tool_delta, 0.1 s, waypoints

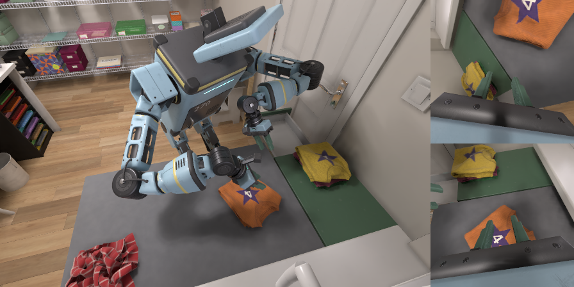R 165 636 406, 69 71 10, 25 -11 -96, 37. L 224 641 585, 45 81 -37, -58 58 57, 42. Base. Camera 1553, 0 73 69, 100 0 0

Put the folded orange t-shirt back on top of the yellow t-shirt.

R459461479503502491504 L533539499502489512503 B500500500
